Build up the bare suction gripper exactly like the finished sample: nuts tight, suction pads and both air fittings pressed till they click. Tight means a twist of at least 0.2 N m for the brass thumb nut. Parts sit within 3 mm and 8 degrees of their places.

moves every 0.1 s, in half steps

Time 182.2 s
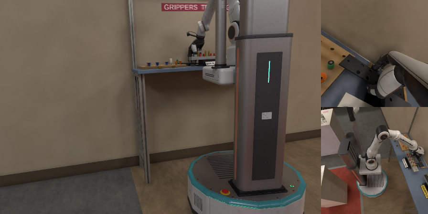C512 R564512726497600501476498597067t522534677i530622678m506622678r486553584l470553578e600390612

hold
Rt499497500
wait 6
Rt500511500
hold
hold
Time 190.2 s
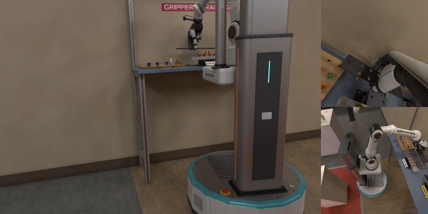C512 R565483723507600500484501599052t516543679i530615678m505618680r486553584l470553578e602386598

R532474461
R540486455
R543496453498500499500
R542498455
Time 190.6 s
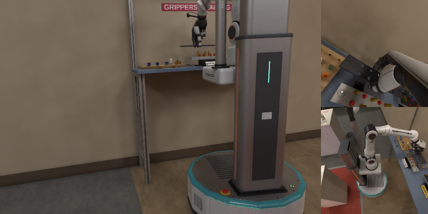C512 R573479715508600501485501599052t516543679i530615678m505618680r486553584l470553578e606384587

R541500454
R541498454
R541500454
R541502456
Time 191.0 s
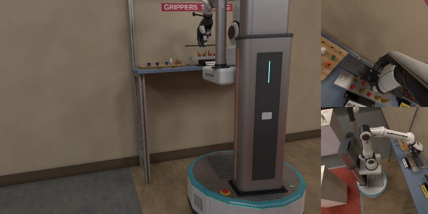C512 R582480705508600501485501599052t516543679i530615678m505618680r486553584l470553578e609383577

R532510465
R521514477
R511512488
hold
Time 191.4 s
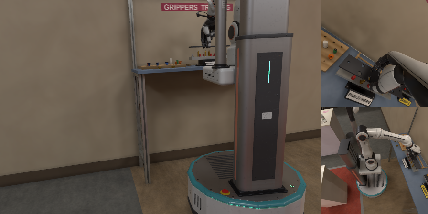C512 R586482700508600500485501599052t516543679i530615678m505618680r486553584l470553578e610384572

hold
hold
hold
hold
R502498501
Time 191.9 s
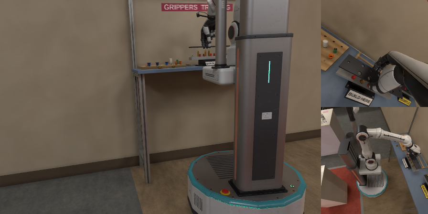C512 R587482700508600500485502599052t516543679i530615678m505618680r486553584l470553578e610384572

hold
hold
hold
R501508498502502501500
R501518498503502499500
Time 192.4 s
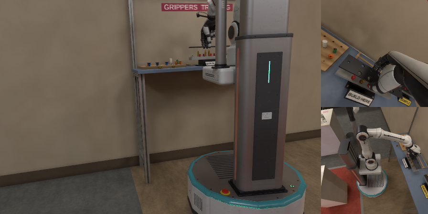C512 R587483700508600500486501599052t516543679i530615678m505618680r486553584l470553578e610384572

R501522498
R501518498503502499500
R501510498
R501502498502500501500
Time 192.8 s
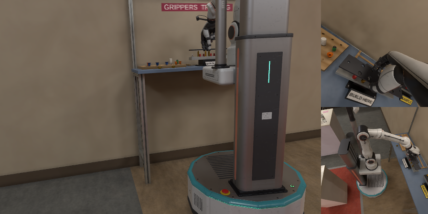C512 R587487700508600501487500599052t516543679i530615678m505618680r486553584l470553578e610383573

R501498498
hold
R501498498
R501502498
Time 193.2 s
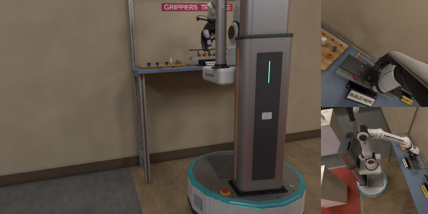C512 R587488700508600502487499599052t516543679i530615678m505618680r486553584l470553578e610383573

R501508498
R501510498
R501506498
R502502501
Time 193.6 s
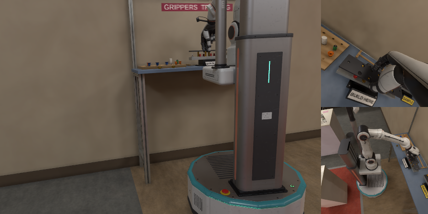C512 R587490700508600501487500599052t516543679i530615678m505618680r486553584l470553578e610383574

R502502501
R501504498
R501504498
R501504498
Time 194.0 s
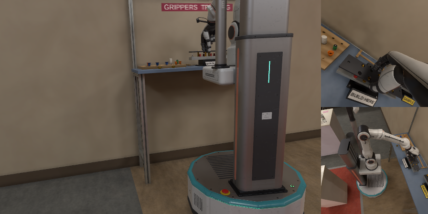C512 R587491700508600502487500599052t516543679i530615678m505618680r486553584l470553578e610383574

R503506499
R501508498
R501510498
R501510498
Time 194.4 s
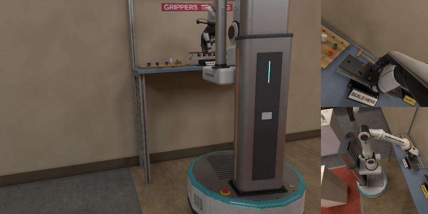C512 R587493700508600502487500599052t516543679i530615678m505618680r486553584l470553578e609383575

R501510498
R501508498
R503508499
R502508501
